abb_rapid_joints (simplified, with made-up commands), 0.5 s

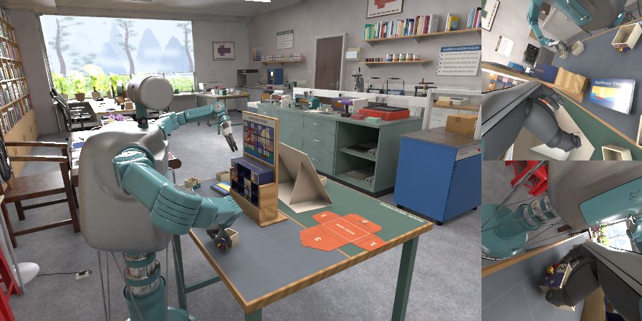R joints 102 66 -124 127 115 -36 -103, 333 -169 27, 33 27 -91, -64 77 0, 48, tips 15 14 124, 21 78 125, 4 78 125. L joints 93 86 -73 95 125 -77 -88, 448 423 213, 35 1 -94, -1 100 0, 68, tips 15 -5 124, 21 -88 125, 4 -88 125. Torso joints 284. Base. Camera 278 -1113 628, 13 94 -30, 99 -14 -3
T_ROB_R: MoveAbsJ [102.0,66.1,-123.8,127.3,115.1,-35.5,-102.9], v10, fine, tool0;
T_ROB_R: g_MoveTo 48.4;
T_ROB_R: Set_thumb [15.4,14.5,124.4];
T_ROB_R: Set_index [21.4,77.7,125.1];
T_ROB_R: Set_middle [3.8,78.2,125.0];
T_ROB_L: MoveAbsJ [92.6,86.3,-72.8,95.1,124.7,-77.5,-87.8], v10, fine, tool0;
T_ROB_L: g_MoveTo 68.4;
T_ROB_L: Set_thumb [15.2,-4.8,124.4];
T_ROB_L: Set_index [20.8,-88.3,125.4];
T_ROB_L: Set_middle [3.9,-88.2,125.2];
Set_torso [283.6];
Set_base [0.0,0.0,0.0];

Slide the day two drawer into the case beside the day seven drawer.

T_ROB_R: MoveAbsJ [110.3,62.5,-118.6,135.0,110.5,-34.8,-82.7], v200, fine, tool0;
T_ROB_R: g_MoveTo 33.1;
T_ROB_R: Set_thumb [16.3,33.5,121.5];
T_ROB_R: Set_index [20.2,64.8,123.2];
T_ROB_R: Set_middle [3.8,70.3,123.3];
T_ROB_L: g_MoveTo 69.1;
T_ROB_L: Set_thumb [14.9,-4.0,124.4];
T_ROB_L: Set_index [20.8,-88.2,125.4];
T_ROB_L: Set_middle [3.8,-88.4,125.2];
Set_base [-0.1,-0.3,0.0];
